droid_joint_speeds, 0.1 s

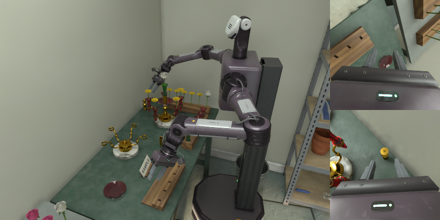R joints 79 58 -96 61 -39 27 -120, 665 -375 160, 48 46 -75, 68 -73 -1, 50. L joints 97 109 -105 119 -63 -32 49, 382 545 195, 38 37 -85, 60 60 53, 42. Torso joints 751. Base. Camera 143 1267 984, 21 -84 -51, -97 -23 -3

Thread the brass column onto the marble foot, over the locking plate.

[-0.27, -0.24, -0.02, -0.29, 0.29, 0.01, -0.04, 0.55, 0.00, 0.01, 0.00, 0.00, 0.00, 0.00, 0.00, 0.62, 0.000, 0.000, 0.000, 0.00]
